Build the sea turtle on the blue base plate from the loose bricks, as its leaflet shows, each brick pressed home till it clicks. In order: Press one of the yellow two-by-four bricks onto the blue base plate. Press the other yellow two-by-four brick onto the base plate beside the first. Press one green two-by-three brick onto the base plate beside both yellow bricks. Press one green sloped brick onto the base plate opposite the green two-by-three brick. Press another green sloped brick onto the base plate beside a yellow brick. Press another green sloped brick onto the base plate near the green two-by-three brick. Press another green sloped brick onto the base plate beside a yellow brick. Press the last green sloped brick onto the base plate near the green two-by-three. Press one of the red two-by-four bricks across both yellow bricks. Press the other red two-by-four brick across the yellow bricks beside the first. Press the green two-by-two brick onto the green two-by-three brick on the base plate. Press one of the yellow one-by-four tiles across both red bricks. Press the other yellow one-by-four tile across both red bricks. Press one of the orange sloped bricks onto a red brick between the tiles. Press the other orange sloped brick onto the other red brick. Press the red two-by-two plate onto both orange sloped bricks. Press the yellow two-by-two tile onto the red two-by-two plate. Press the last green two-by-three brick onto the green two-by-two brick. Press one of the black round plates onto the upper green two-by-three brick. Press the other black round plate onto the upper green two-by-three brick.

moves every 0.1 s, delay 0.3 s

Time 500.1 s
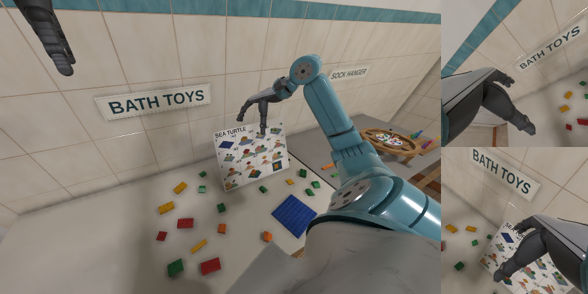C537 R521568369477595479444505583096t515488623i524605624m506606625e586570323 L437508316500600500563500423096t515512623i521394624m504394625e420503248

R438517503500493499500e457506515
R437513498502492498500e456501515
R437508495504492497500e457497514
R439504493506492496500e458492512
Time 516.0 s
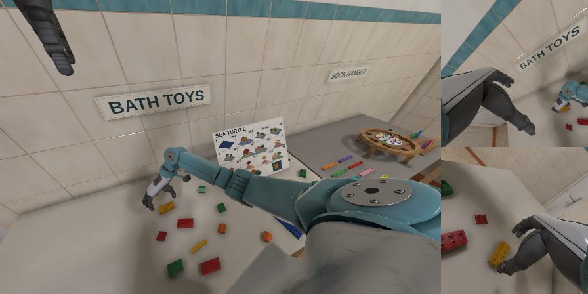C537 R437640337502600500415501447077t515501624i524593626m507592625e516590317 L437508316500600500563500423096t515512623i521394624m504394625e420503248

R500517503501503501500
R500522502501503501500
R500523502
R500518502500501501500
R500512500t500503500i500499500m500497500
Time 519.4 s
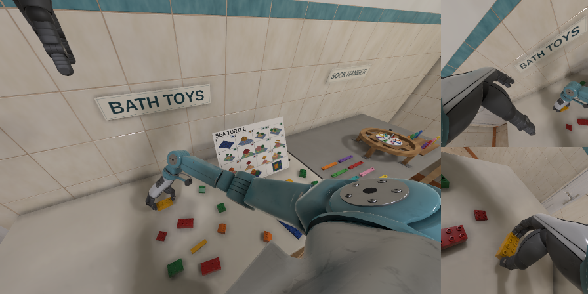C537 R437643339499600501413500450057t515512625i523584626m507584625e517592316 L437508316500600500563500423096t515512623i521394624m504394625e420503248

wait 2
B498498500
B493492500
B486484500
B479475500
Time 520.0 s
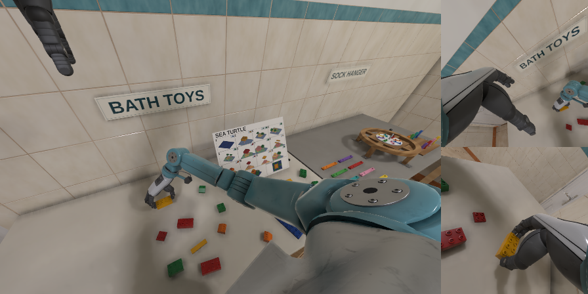C537 R437641339499600500413500450057t515512625i523584626m507584625e517591317 L437508316500600500563500423096t515512623i521394624m504394625e420503248

B473467500
B469461501
B465456501
B461453500
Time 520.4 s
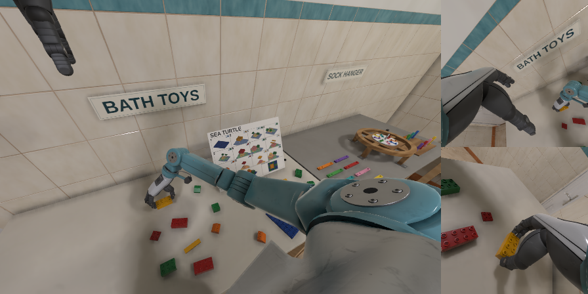C537 R438641339500600500413500450057t515512625i523584626m507584625e518591317 L437508316501600500563499422096t515512623i521394624m504394625e421503248

B459452500
B460451500
B461452500
B463455501
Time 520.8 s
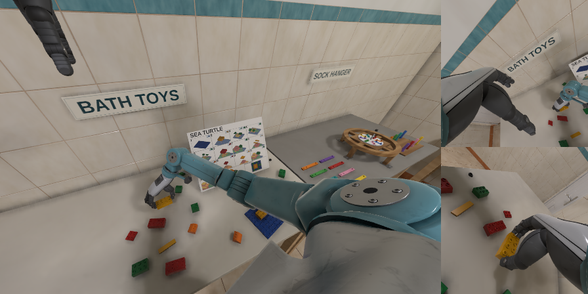C537 R438641338500600500413500450057t515512625i523584626m507584625e518591317 L437508316500600500563500422096t515512623i521394624m504394625e421503248

B467460501
B471465500
B476472500
B483479500
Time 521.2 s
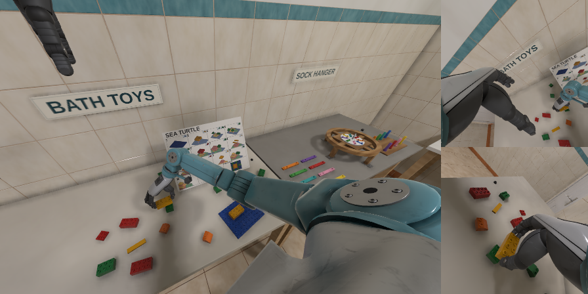C537 R437641338499600500413500450057t515512625i523584626m507584625e517591317 L437508316500600500563500423096t515512623i521394624m504394625e420503248

B490487500
hold
hold
hold
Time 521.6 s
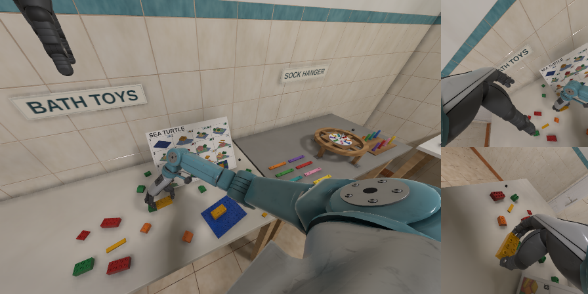C537 R437641338499600500413499450057t515512625i523584626m507584625e517591317 L437508316500600500563500423096t515512623i521394624m504394625e419503248

hold
hold
hold
hold
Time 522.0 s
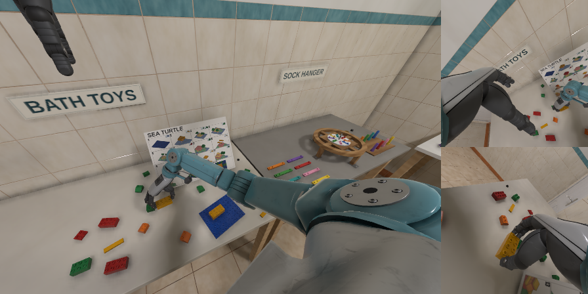C537 R438641339500600500413500450057t515512625i523584626m507584625e518591317 L437508316500600500563500423096t515512623i521394624m504394625e421503248

hold
hold
R510494498500499500500
R523488495
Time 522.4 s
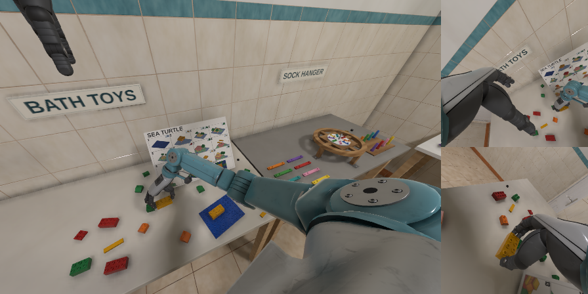C537 R437641338499600500413500450057t515512625i523584626m507584625e517591317 L437508316500600500563500423096t515512623i521394624m504394625e420503248

R544489492500497500500
R560493489500496500500
R567498487499495499500
R569501486499495499500
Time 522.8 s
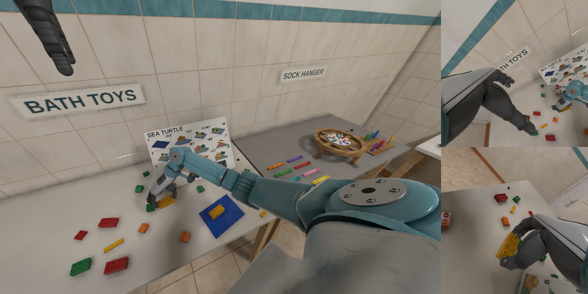C537 R442638337499600501414500449057t515512625i523584626m507584625e523593317 L437508316500600500563500423096t515512623i521394624m504394625e420503248

R569504486499495500500
R567506487499495500500
R561509489499495499500
R551511490499496499500
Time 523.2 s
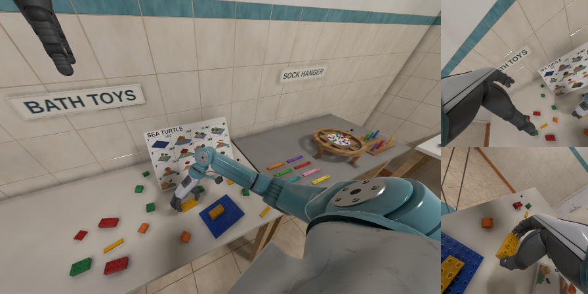C537 R469637332499600501417500444057t515512625i523584626m507584625e549599316 L437508316500600500563500423096t515512623i521394624m504394625e420503248

R533512493499497499500
R517511497
R507508500
R502503500
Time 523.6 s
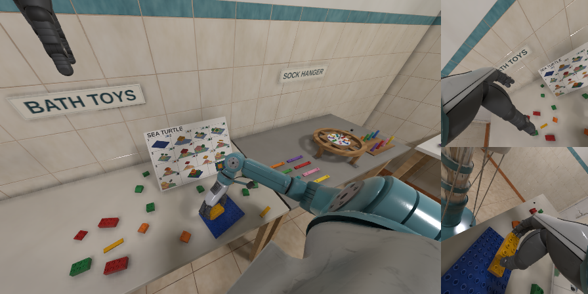C537 R495640327499600500421500438057t515512625i523584626m507584625e574596310 L437508316500600500563500423096t515512623i521394624m504394625e420503248

hold
hold
hold
hold
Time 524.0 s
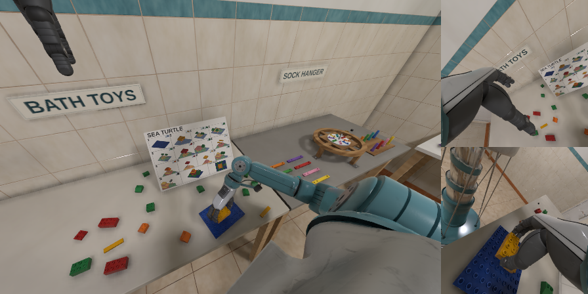C537 R500643326500600500422500437057t515512625i523584626m507584625e577595308 L437508316500600500563500423096t515512623i521394624m504394625e420503248

hold
R499504500
R498507500500501500500
R498510500
R499511500
R500509500
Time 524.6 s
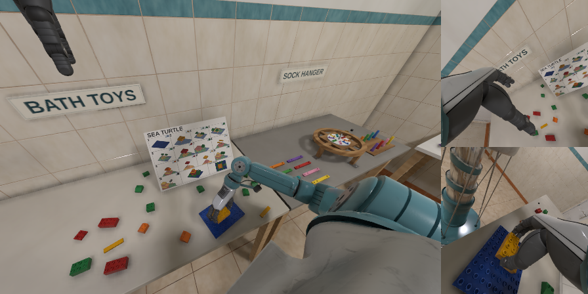C537 R500644326500600500422500438057t515512625i523584626m507584625e577596308 L437508316500600500563500423096t515512623i521394624m504394625e420503248

R500507501
R499505501
R499503501
R500502501
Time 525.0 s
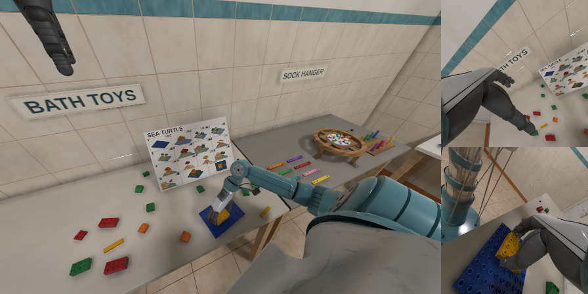C537 R499648326500600500421500438057t515512625i523584626m507584625e576597307 L437508316500600500563500423096t515512623i521394624m504394625e420503248

hold
hold
R500501499
R499501499
R499501500
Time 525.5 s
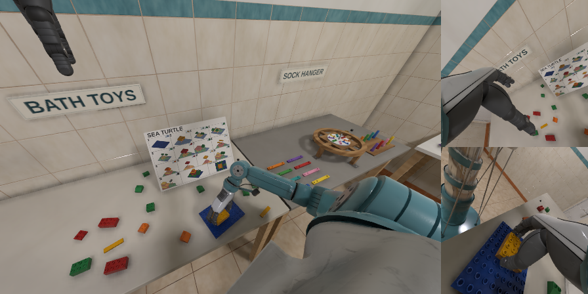C537 R499650327500600500421500438057t515512625i523584626m507584625e575597307 L437508316500600500563500423096t515512623i521394624m504394625e420503248

R499501501
R500501501
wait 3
R500506500
R500509500
R501512500501500500500
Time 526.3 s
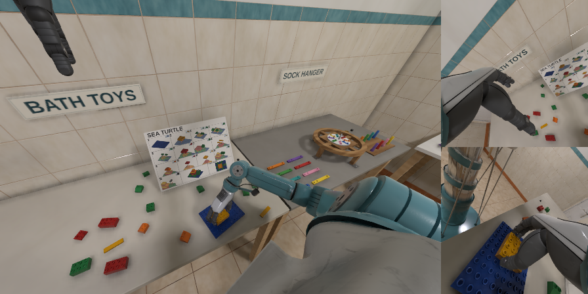C537 R499650327500600500421500438057t515511625i524584626m507584625e575598307 L437508316500600500563500423096t515512623i521394624m504394625e420503249

R501515500
R501513500
hold
hold
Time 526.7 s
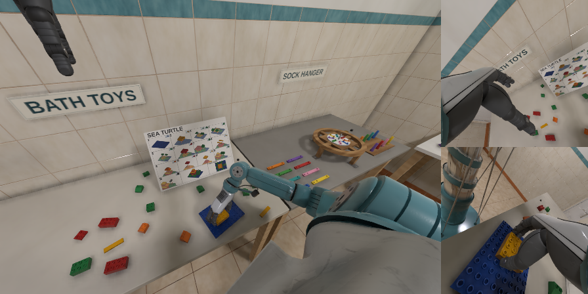C537 R499651327499600500421500438057t515511624i524583625m507583625e575598307 L437508316500600500563500423096t515512623i521394624m504394625e420503249

R502507501t502530495i499486499m499487498
R502502501t500510500i500495500m500495500
R501502501t500499500i500501500m501500500
R501502501t500499500i500501500m500501500
Rt500499500i500502500m500502500
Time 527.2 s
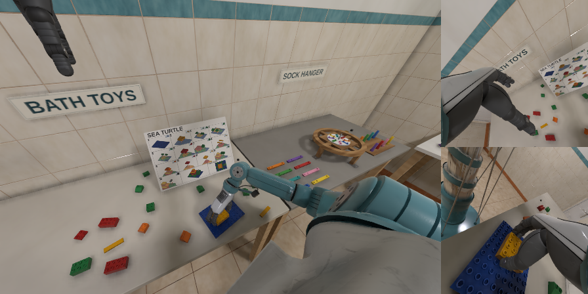C537 R499651327500600501421500438058t515510624i524583625m506583625e575598307 L437508316500600500563500423096t515512623i521394624m504394625e420503249

Rt500498500i500502500m500502500
Rt500494500i500505500m500505500
Ri500506500m500506500
Rt500497500m500504500
